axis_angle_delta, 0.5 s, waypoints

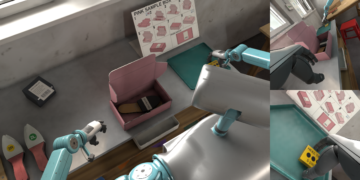R 508 -520 801, 0 0 -100, 100 -3 0, 77, tips 15 1 124, 21 92 125, 4 93 125. L 389 267 935, 2 -19 -98, -56 81 -17, 40, tips 15 -19 124, 21 -74 125, 4 -75 125. Base. Camera -69 365 1931, 49 -29 -82, -51 -86 0

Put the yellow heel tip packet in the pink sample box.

right position: -0.1 0.0 -0.1; rotation: -0.90 -0.44 0.02 0.1; gripper: 5.6; thumb: 0.0 1.2 0.0; index: 0.0 -1.2 0.0; middle: 0.0 -1.2 0.0
left position: 0.0 0.0 0.0; gripper: 4.0; thumb: 0.0 0.0 0.0; index: 0.0 0.0 0.0; middle: 0.0 0.0 0.0
base: 0.0 0.0 0.0
